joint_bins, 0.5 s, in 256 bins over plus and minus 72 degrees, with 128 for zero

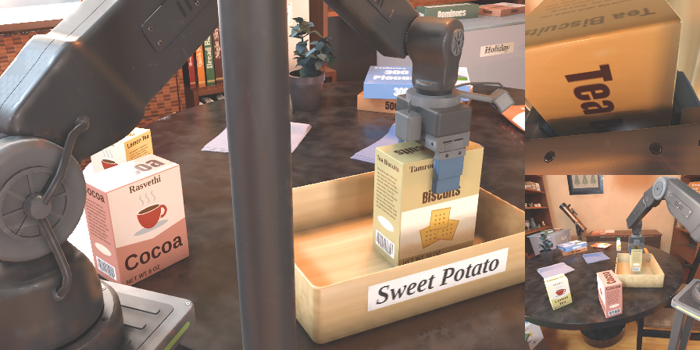R joints 20 52 72 0 56 25, 501 -233 886, 0 0 -100, -71 -71 0, 69. Camera -286 -339 1224, 83 38 -40, 40 -92 -5

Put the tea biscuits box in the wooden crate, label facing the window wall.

128 128 128 128 127 128 254
